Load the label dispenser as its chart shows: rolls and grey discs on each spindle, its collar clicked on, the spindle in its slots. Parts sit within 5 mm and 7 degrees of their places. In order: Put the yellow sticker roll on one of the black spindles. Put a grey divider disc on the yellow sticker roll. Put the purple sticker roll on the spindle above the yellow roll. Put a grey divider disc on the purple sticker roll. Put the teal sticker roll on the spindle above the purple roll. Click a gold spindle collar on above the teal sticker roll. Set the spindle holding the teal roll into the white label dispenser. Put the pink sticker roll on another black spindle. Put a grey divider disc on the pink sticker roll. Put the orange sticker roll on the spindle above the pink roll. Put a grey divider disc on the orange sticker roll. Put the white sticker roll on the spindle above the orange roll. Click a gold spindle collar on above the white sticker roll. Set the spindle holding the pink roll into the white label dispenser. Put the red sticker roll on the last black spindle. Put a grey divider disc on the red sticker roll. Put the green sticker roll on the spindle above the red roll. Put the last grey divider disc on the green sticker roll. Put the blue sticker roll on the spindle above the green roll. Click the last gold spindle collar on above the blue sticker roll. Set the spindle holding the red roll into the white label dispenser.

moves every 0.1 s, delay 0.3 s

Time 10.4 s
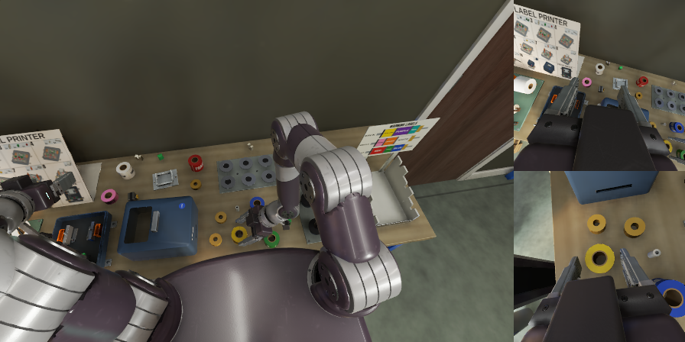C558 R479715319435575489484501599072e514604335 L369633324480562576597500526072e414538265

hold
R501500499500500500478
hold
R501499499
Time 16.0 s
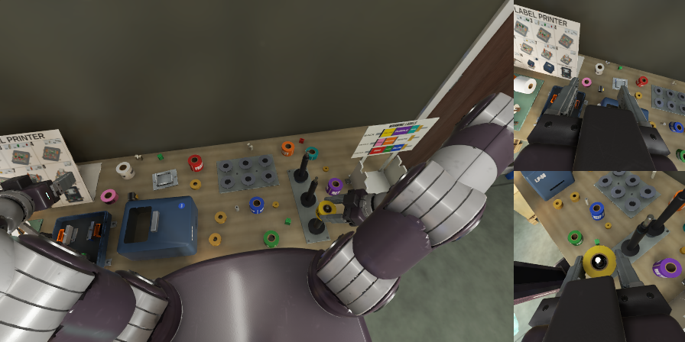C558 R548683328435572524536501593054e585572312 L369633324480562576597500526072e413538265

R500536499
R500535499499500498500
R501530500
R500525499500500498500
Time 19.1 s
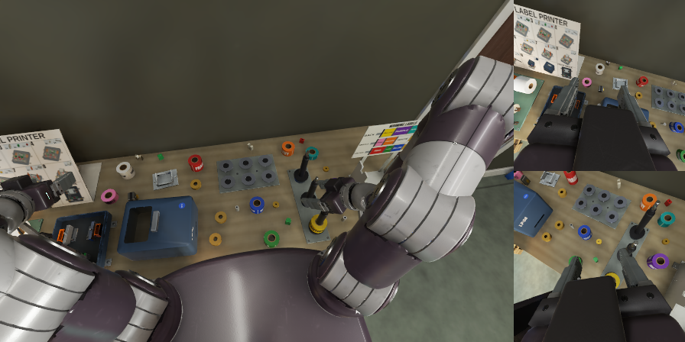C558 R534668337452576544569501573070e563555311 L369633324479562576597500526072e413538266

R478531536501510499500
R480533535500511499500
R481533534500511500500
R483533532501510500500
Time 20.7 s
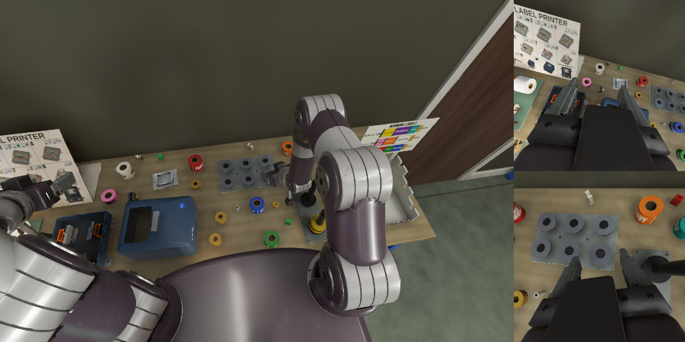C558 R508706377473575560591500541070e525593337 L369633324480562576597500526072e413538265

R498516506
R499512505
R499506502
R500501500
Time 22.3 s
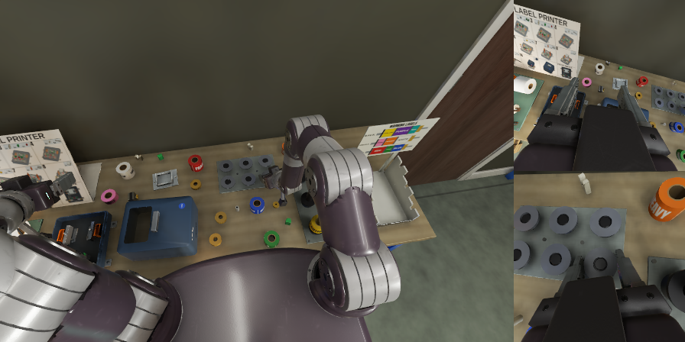C558 R505721383473575560591500541057e523609340 L369633324480562576597500526072e413538265

R509459487500494500500
R512455483500492500500
R515455480500491501500
R517456477500492501500
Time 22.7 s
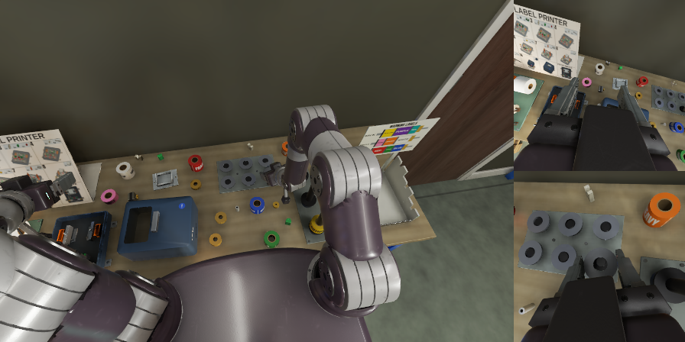C558 R507711381471575559590499545057e525601339 L369633324480562576597500526072e414538265

R518457475499492500500
R520459473499491500500
R522461470500491501500
R524464468500491501500
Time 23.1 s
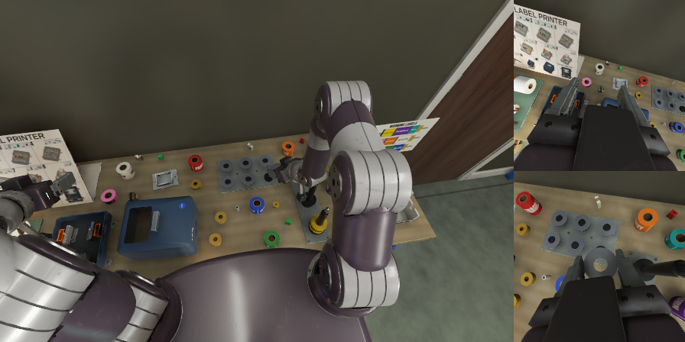C558 R513691372464575555584499555057e533581334 L369633324480562576597500526072e413538265

R525468466500491501500
R527474464500492501500
R529479462500492500500
R530487460500491500500
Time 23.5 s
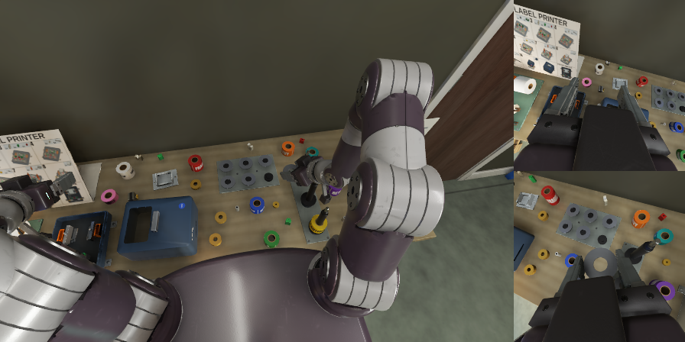C558 R523675359457576550576499565057e546564324 L369633324480562576597500526072e413538265

R531495459499491500500
R530505462499492500500
R526512466500493500500
R519513475500494500500
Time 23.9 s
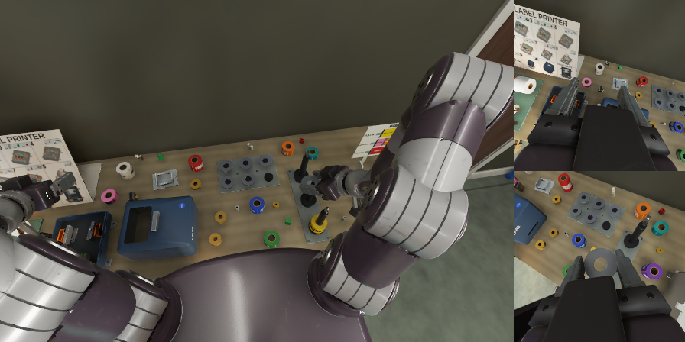C558 R536667343451575544567499574057e560555312 L369633324480562576597500526072e413538266

R513510483499496500500
R506506491
hold
hold
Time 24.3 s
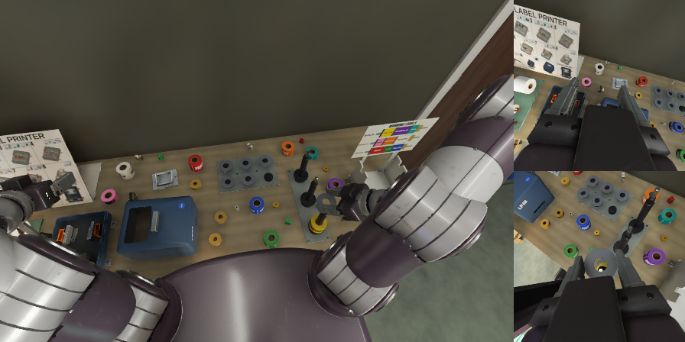C558 R546671331447575540560499580057e575558305 L369633324480561576597500526072e413538266

hold
R501507500503500503500
R502516500505500506500
R502519499505500507500
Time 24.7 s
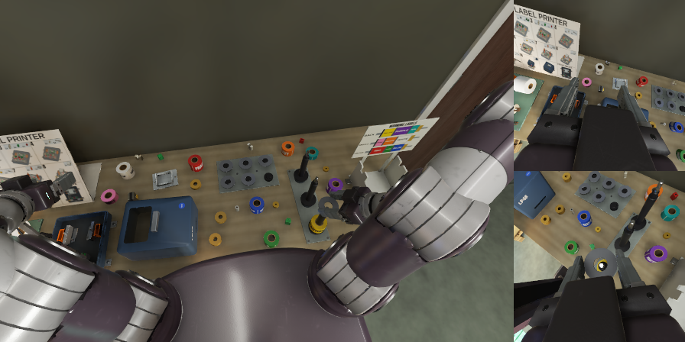C558 R547673328447576538559500581057e578560304 L369633324480562576597500526072e413538265

R502518499505500506500
R502515499
R501511498
R500507499
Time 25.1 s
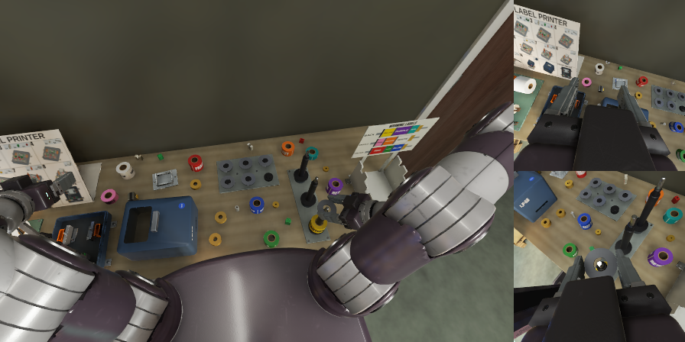C558 R547680328440568543558500581057e585569305 L369633324480562576597500526072e413538265

R499505500
R498503501
R498503501
R499505500497500497500
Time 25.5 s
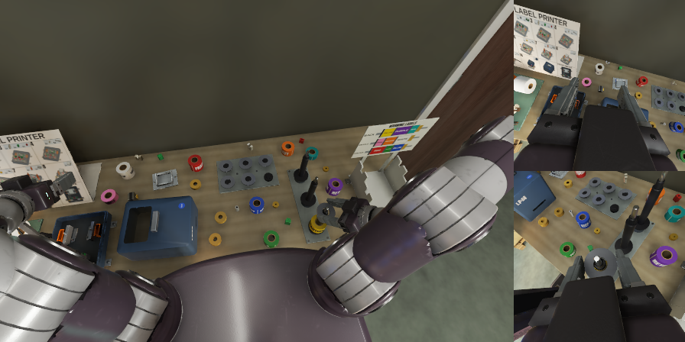C558 R548685328440567544558500581057e589577306 L369633324480562576597500526072e413538266

R500506499495500493500
R500504499
R500501499499500498500
hold
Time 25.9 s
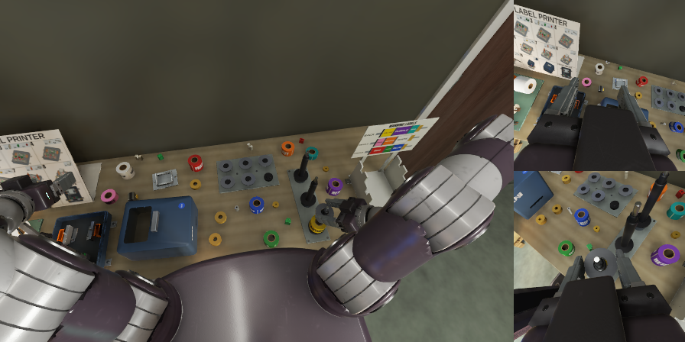C558 R547687328442570542558500581057e588578307 L369633324480562576597500526072e413538266

hold
R500507500
R500516500499500499500
R500525499499500498500
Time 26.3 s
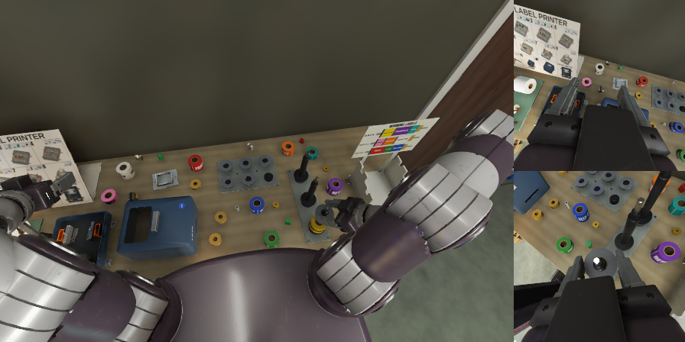C558 R548687328444573540558500581057e586577308 L369633324480562576597500526072e413538265

R501530499499500498500
R501528499499500498500
R501523499499501498500
R500517499
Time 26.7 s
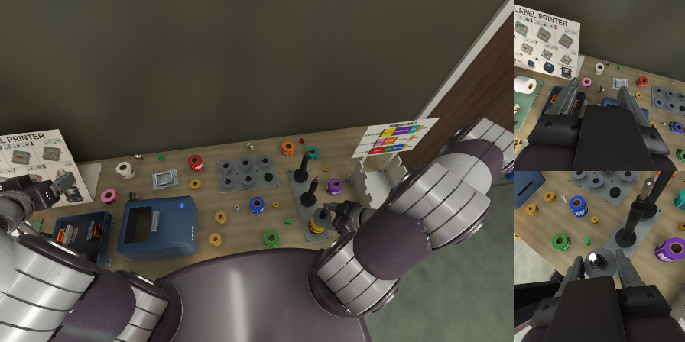C558 R547696328445574540558500581057e587583310 L369633324480562576597500526072e413538265

R500511500499500499512
hold
hold
R500500499
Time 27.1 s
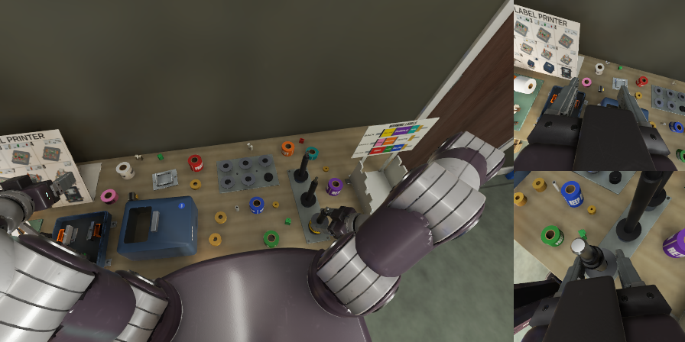C558 R547706328446575539559500581057e588594312 L369633324480562576597500526072e413538265

R500500499
hold
hold
R505493496
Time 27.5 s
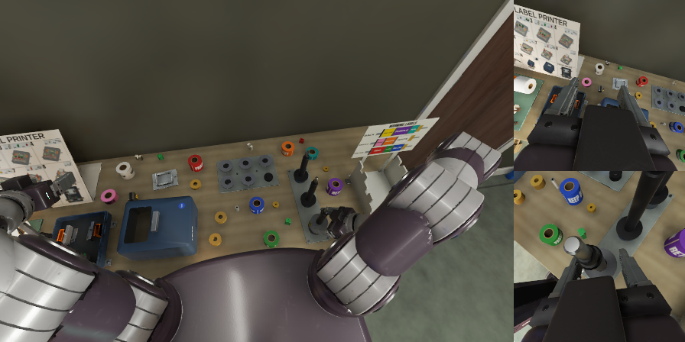C558 R547707328447575538558500581069e588595313 L369633324480562576597500526072e413538265

R511485492
R519476488501504500500
R526470489500508500500
R531469499500510500500
R533472512500512501500
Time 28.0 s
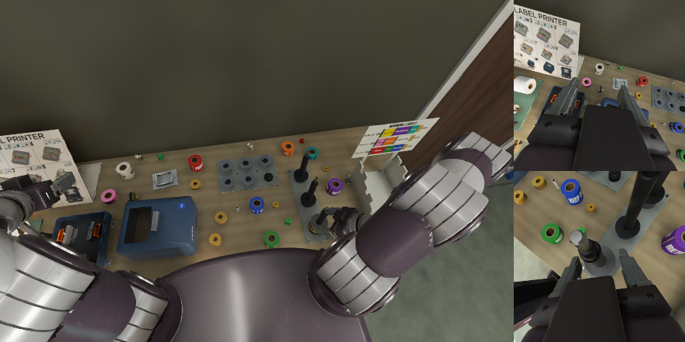C558 R550703326447576538559500581069e590591310 L369633324480562576597500526072e413538265

R531480529500513501500
R528490542499514500500
R522500549500514500500
R517507550500514500500
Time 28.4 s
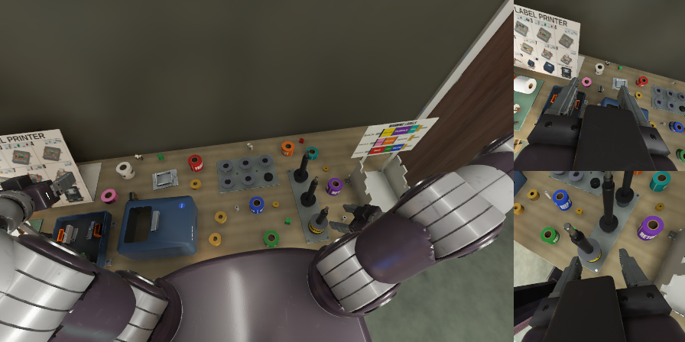C558 R563690327453575546570500571069e593578301 L369633324480561576597500526072e413538266

R512513547500514500500
R508517541501513500500
R503517528501510499500
R501514516500507499500
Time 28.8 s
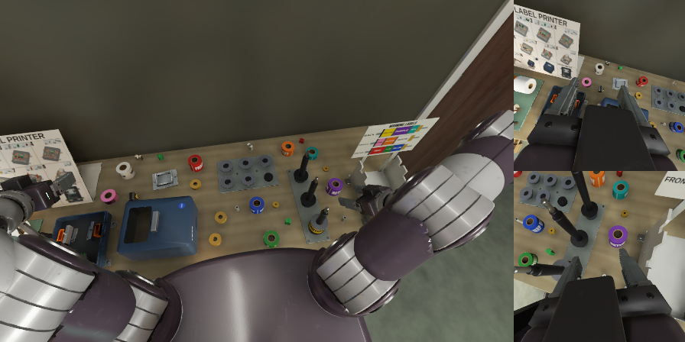C558 R573690346464576554583500555069e589577309 L369633324480562576597500526072e413538265

R500507507
hold
hold
R500500499
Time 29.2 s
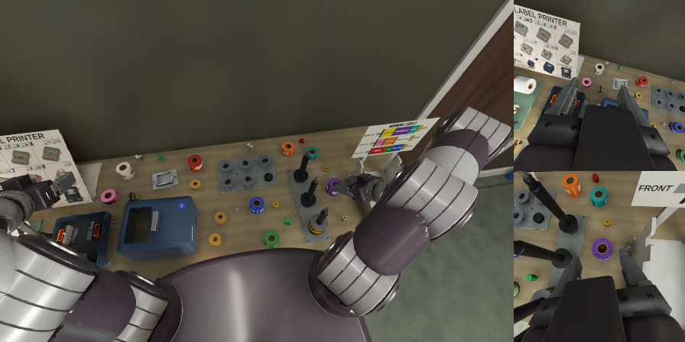C558 R575697360472576559591500542069e585584318 L369633324480562576597500526072e413538265

hold
R499504501
R498512505
R497521509
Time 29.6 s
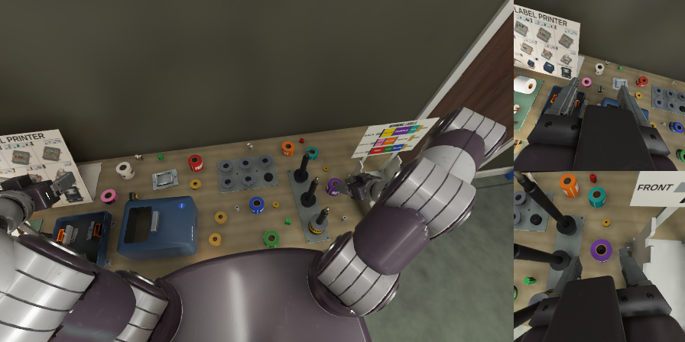C558 R575697361473576560591500541069e585585318 L369633324480562576597500526072e413538265

R495530513
R494532514
R495526511
R496519508
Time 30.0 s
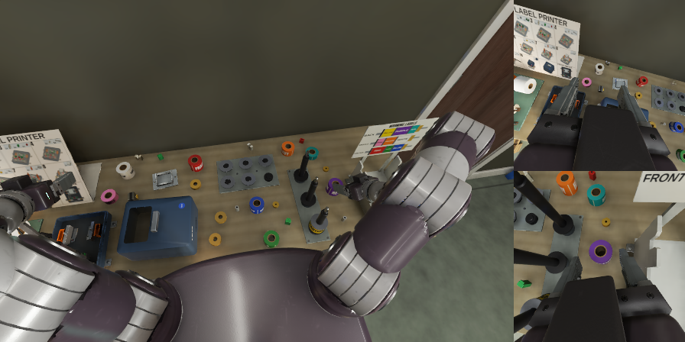C558 R574703363473576560591500541069e585590321 L369633324480562576597500526072e413538265

R497515506
R498509503
R499503500
hold
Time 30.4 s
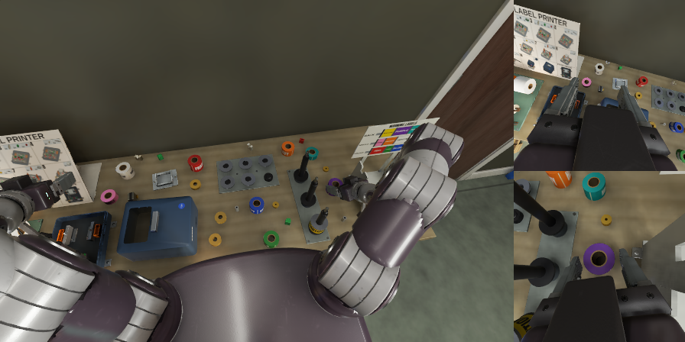C558 R572715368473576559591500541069e582602325 L369633324480562576597500526072e413538265

hold
R500499500500501500481
hold
R500499499
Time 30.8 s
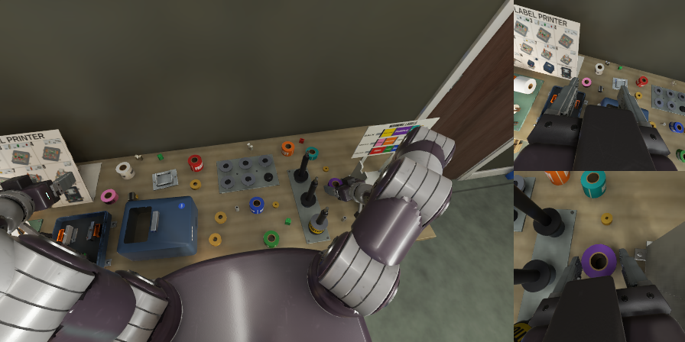C558 R571718369473576560591500541069e582605327 L369633324480562576597500526072e413538265

hold
R500499499501499500495
hold
R500499499500500500500
hold
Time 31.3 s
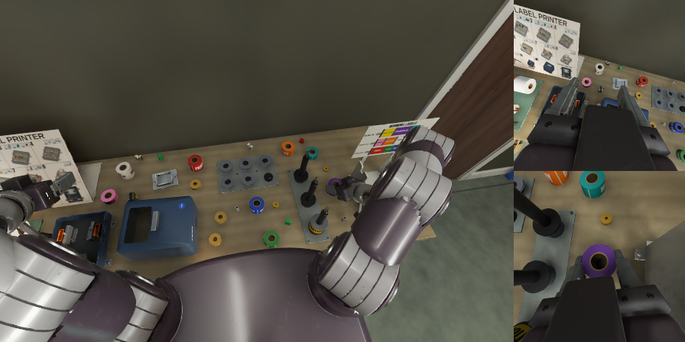C558 R571718369473576560591500541054e582605327 L369633324480562576597500526072e413538265

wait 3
R500498499
hold
hold
R499499499
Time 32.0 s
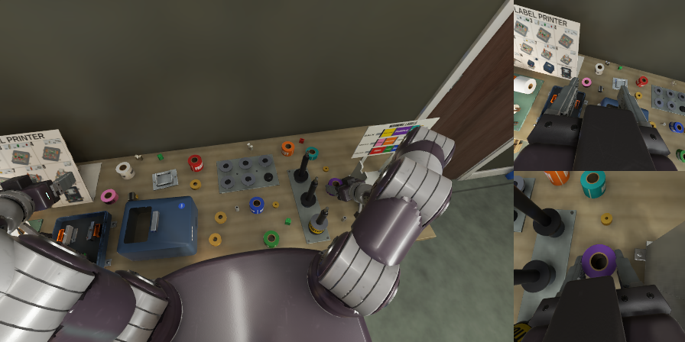C558 R571718369473576560591500541054e582605327 L369633324480562576597500526072e413538265

hold
R500497499
R500489499
R499479498500498500500
R496465494500495500500
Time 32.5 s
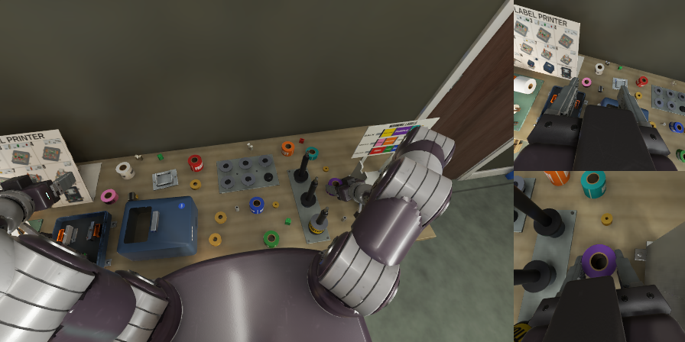C558 R571718369473575560591500541054e582605327 L369633324480562576597500526072e413538265

R494454490500492500500
R491449485500489501500
R488449480500488501500
R485451476501489501500
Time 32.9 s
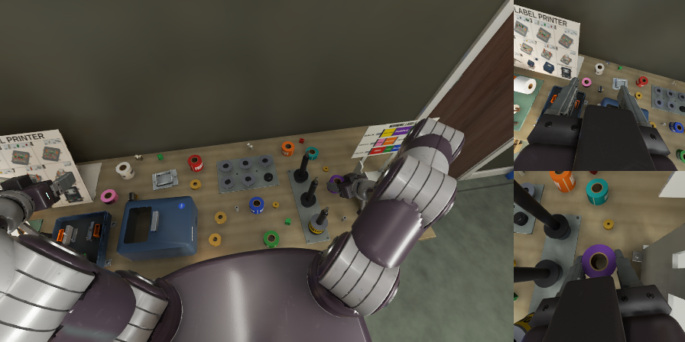C558 R570709368472576559590500544054e581596325 L369633324480562576597500526072e413538265

R484452472501489501500
R482455469500488501500
R480458466500488501500
R478463462500488501500
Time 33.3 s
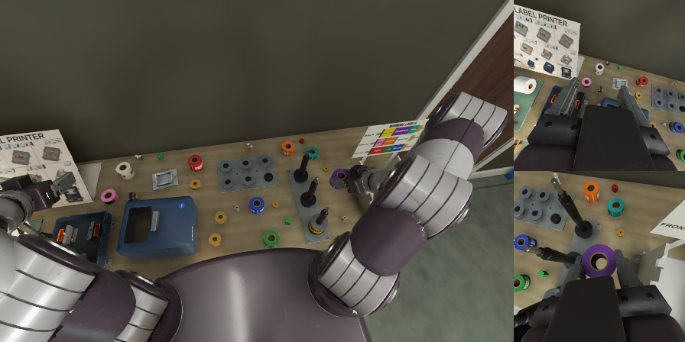C558 R566687361463576554582499557054e579575318 L369633324479562576597500526072e413538265

R476468458499488501500e490469476
R476480458500489501500e494479481
R478492461500490501500
R483501470500492501500
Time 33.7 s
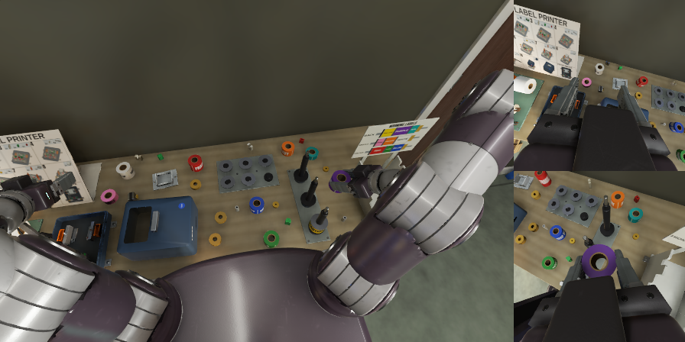C558 R559671348456576548573499569054e574557307 L369633324479562576597500526072e413538265

R488504480499495501500
R494504489499497500500
hold
hold
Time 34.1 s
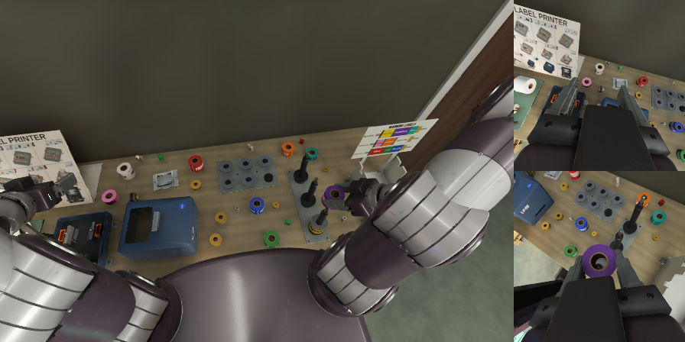C558 R549665330448575540561499580054e574553301 L369635324480562576597500526072e412538266

hold
R502509499502500503500
R503518499504500506500
R504521499505501507500
